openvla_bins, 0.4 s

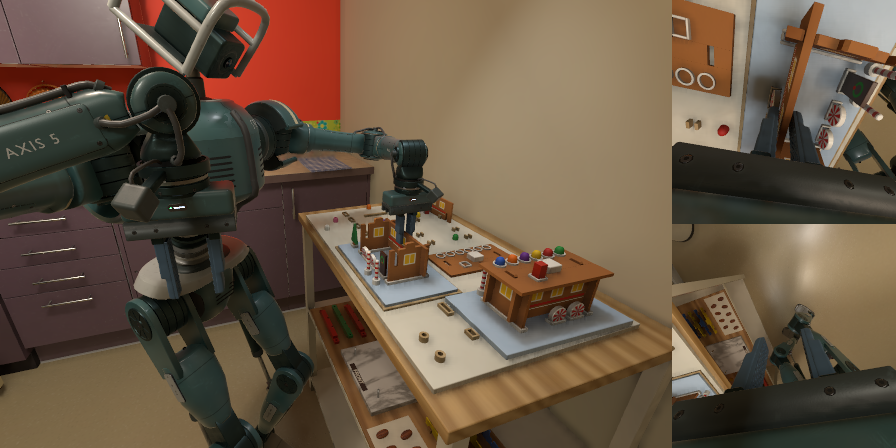R -169 73 413, 0 93 38, -97 9 -22, 40. L 170 34 843, 1 93 38, -95 13 -30, 15. Base. Camera 446, 0 -92 -38

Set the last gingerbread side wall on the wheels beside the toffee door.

128 128 128 128 128 128 93 133 92 126 128 128 128 34 128 128 128
